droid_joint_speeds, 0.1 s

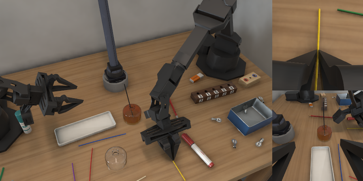R joints 46 -29 151 82 39 73, 166 -175 164, -3 88 -48, 100 5 3, 66. L joints 62 36 84 -34 52 -98, 386 47 12, 49 2 -87, 2 -100 -1, 2. Camera 721 -208 702, -66 27 -70, 38 92 0

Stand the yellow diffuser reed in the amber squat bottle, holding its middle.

[0.00, 0.00, 0.00, 0.00, 0.00, 0.00, 0.01, 0.00, -0.36, 0.07, 0.31, 0.03, -0.07, 1.00]
